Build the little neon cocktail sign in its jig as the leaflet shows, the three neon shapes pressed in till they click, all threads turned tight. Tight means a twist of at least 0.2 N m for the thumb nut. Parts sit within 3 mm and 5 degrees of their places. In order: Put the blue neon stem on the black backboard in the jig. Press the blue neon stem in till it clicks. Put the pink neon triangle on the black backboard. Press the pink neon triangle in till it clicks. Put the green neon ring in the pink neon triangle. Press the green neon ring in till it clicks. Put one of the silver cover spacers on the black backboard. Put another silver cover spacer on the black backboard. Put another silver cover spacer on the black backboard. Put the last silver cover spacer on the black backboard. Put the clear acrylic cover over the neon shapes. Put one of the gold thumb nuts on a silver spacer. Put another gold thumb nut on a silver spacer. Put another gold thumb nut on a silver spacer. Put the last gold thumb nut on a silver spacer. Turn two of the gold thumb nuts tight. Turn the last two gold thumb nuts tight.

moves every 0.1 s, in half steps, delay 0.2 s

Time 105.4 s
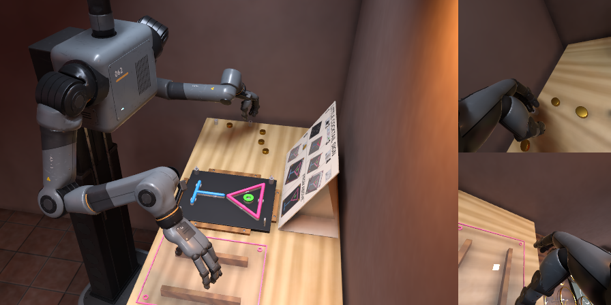C536 R479709418500600500579500439096t517487622i529606623m506607625r482607621e384697464 L523727627500600500434500425030t517477623i526430625m506430624r487460567e417689621

L500494512500488500500
L503492524500478500500
L503496524500478500500
L503506522502482500500
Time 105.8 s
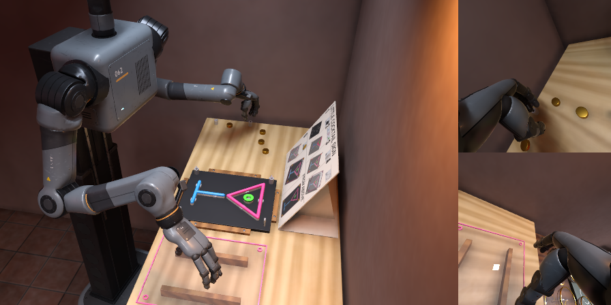C536 R479709418500600500579500439096t517487622i529606623m506607625r482607621e384697464 L523726628500600500437500423030t517477623i526430625m506430624r487460567e418689620

L505514526502478502500
L505518534500470502500
L507520538500466500500
L510522540500464500500
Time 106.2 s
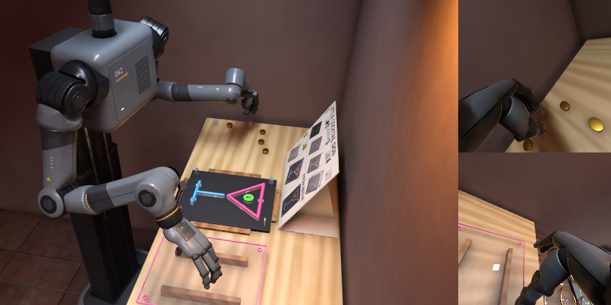C536 R479709418500600500579500439096t517487622i529606623m506607625r482607621e384697464 L524727633500600500450500413030t517477623i526430625m506430624r487460567e421692618

L509520538502466500500
L509516530502472500500e530506497
L505508518500484500500
hold
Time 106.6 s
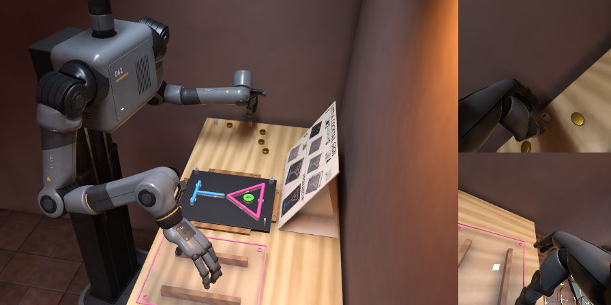C536 R479709418500600500579500439096t517487622i529606623m506607625r482607621e384697464 L526732641500600500474500403030t517477623i526430625m506430624r487460567e429694615

L498500500
hold
hold
hold
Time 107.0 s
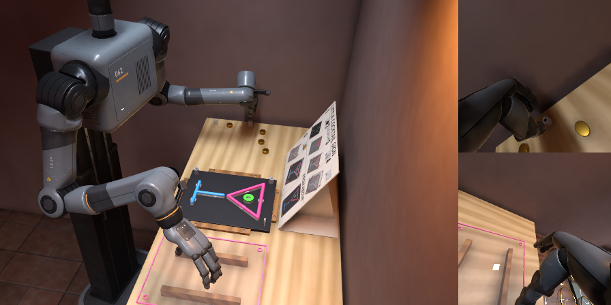C536 R479709418500600500579500439096t517487622i529606623m506607625r482607621e384697464 L526733644500600500481500402030t517477623i526430625m506430624r487460567e431695615

L498526500
L496550498
L496558498
L498552500
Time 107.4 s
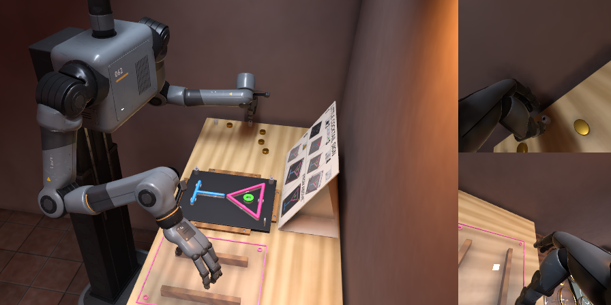C536 R479709418500600500579500439096t517487622i529606623m506607625r482607621e384697464 L526736644500600499481499402030t517477623i526430625m506430624r487460567e431695615

L500540500
L500528500
L500514500
hold
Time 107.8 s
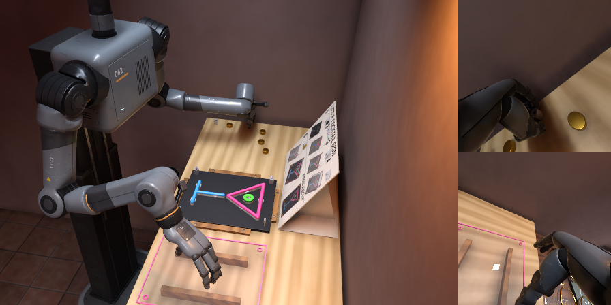C536 R479709418500600500579500439096t517487622i529606623m506607625r482607621e384697464 L526746644500600500481499402030t517477623i526430625m506430624r487460567e430695613

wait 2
Lt500496500i500504500m500505500
hold
Lt500496500i500505500m500505500
Lt500496500i499505500m500505500
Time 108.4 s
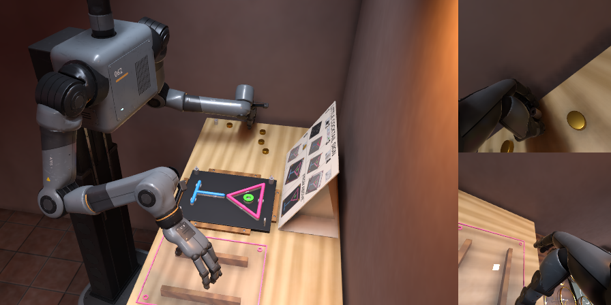C536 R479709418500600500579500439096t517487622i529606623m506607625r482607621e384697464 L526747644500600500481500402029t517476623i526431625m506431624r487460567e430695612

Li499506500m500505500
Lt500497500i499506500m500505500
Lt500496500i499507499m500505500
Li499507499m500505500
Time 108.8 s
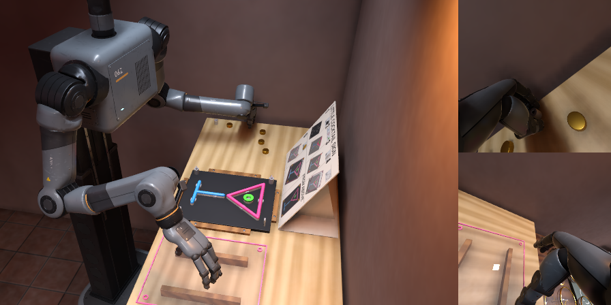C536 R479709418500600500579500439096t517487622i529606623m506607625r482607621e384697464 L526747644501600500481500402019t517471623i525434625m506438625r487460567e430695612

Lt499496500i499507499m500505500
Lt499500500i500501500m500501500
Lt500495499i500502499m500501499r500500499
Lt501491497i500504498m500502498r500500497
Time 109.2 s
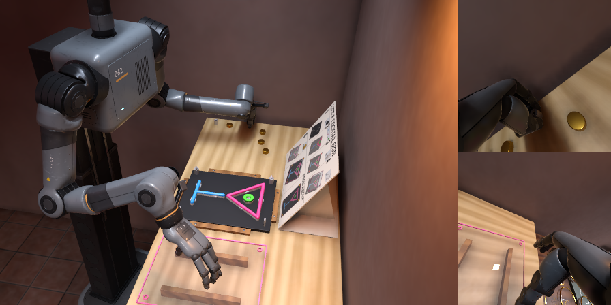C536 R479709418500600500579500439096t517487622i529606623m506607625r482607621e384697464 L526747644501600500481500402011t517469624i525439625m506443625r487460567e430695612

Lt502489497i500506498m500504498
Lr500500497
L500488498i499507498m500505498r500500497
L500460498r500500497
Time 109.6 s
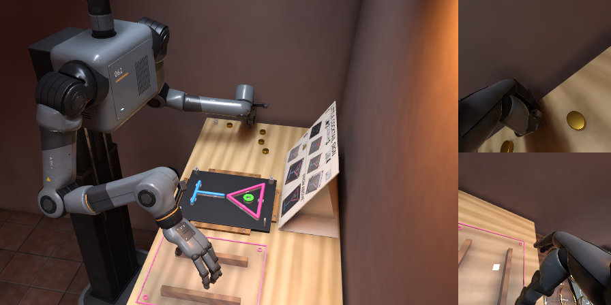C536 R479709418500600500579500439096t517487622i529606623m506607625r482607621e384697464 L526747644501600500481500402009t517467623i525439625m506443624r487460564e430695612

L500434500r500500497e498494512
L496424496500502500500e499494514
L489432480500508500500t500490497r500499497e488496508
L478446455500516500500e472496501
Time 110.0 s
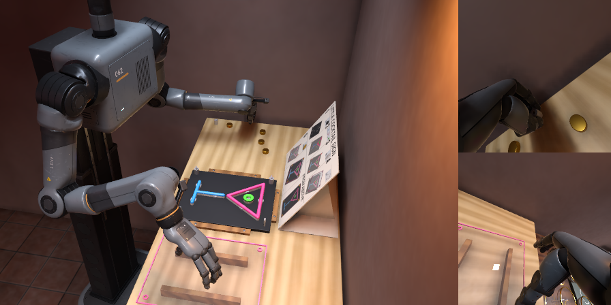C536 R479709418500600500579500439096t517487622i529606623m506607625r482607621e384697464 L526739643500600500481500402009t518467623i525439625m506444624r487460561e430695613

L467466429500526500500e454494496
L459486412500532502500r500499499e438490492
L454498402500536502500e434486495
L452502398500538500500e434482497
